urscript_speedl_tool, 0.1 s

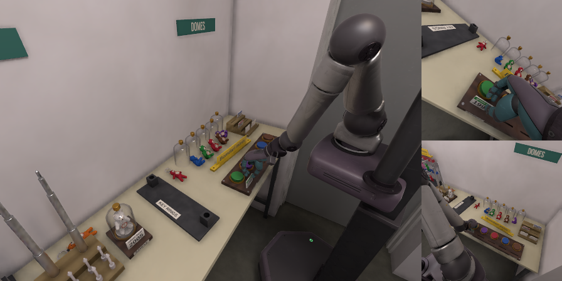R 166 584 651, -5 100 1, -83 -5 55, 13, tips 15 33 124, 23 62 126, 6 61 125, -10 41 58, -22 40 53. Base. Camera 1499, 0 54 84, 100 0 0

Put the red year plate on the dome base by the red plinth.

speedl(in_tool([-0.197, 0.125, -0.037, 0.07, -0.04, -0.02]), a=5)
rq_move(213)
set_thumb([0.000, 0.000, 0.000])
set_index([0.000, 0.000, 0.000])
set_middle([0.000, 0.000, 0.000])
set_ring([0.000, 0.000, 0.000])
set_little([0.000, 0.000, 0.000])
set_base([0.000, 0.000, 0.00])
